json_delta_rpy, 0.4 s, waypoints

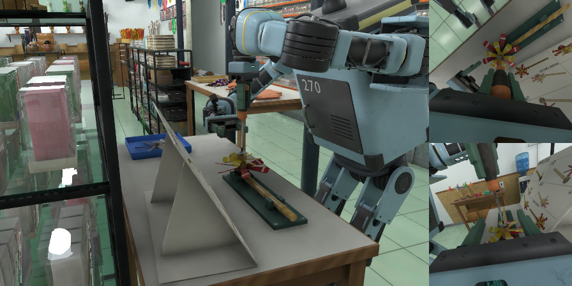R 379 -60 150, 2 100 0, 100 -2 1, 70. L 373 4 244, 2 1 -100, 76 65 2, 29. Base. Camera 800 932 432, -32 -90 -29, -94 34 -2

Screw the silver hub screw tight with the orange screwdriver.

{"right": {"position": {"x": -0.2, "y": -0.2, "z": 0.2}}, "left": {"position": {"x": -0.6, "y": -0.7, "z": 8.7}, "rotation": {"roll": -0.5, "pitch": -0.2, "yaw": 16.9}, "grip": 0.00}, "base": {"forward": -0.1, "left": -0.2, "turn_left": 0.0}}
